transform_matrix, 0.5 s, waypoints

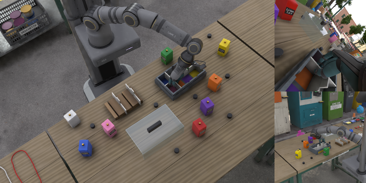R 536 196 43, -6 -5 -100, 19 -98 4, 5, tips 12 30 104, 20 48 105, 6 48 105. Base. Camera 1204 -217 1285, -50 16 -85, 46 88 -10
matrix: 0.979 0.195 -0.058 0.536 0.192 -0.980 -0.049 0.196 -0.067 0.037 -0.997 0.043; gripper: 0.005; thumb: 0.012 0.030 0.104; index: 0.020 0.048 0.105; middle: 0.006 0.048 0.105
base: 0.000 0.000 0.000

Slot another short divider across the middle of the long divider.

gripper: 0.019; thumb: 0.012 0.023 0.104; index: 0.020 0.056 0.105; middle: 0.006 0.055 0.105
